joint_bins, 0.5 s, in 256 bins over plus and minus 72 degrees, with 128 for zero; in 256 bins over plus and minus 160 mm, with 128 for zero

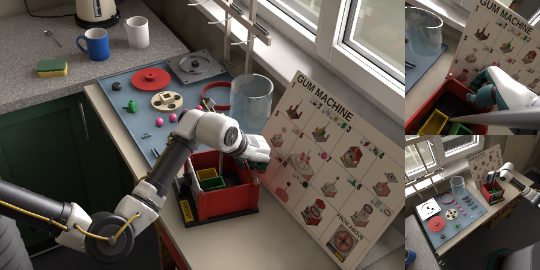R joints 29 48 86 35 -78 35, 539 -547 102, 13 16 -98, 81 -58 1, 8, tips 15 36 124, 22 60 125, 4 58 123, -10 40 66, -21 39 59. Torso joints 362. Base. Camera -264 -908 969, 64 39 -66, 52 -85 0

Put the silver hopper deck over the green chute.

152 121 125 122 109 126 44 128 128 128 130 127 129 130 128 129 128 128 128 128 128 128 128 128 128 128
